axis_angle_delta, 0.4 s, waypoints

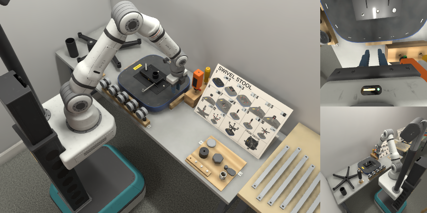R 531 -143 816, -1 1 -100, 100 1 -1, 25. Base. Camera -239 -814 1965, 43 44 -79, 72 -70 0

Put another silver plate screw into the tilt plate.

position: -7.5 -12.9 -0.4; rotation: -0.64 -0.77 -0.02 0.4
base: 0.0 0.0 0.0
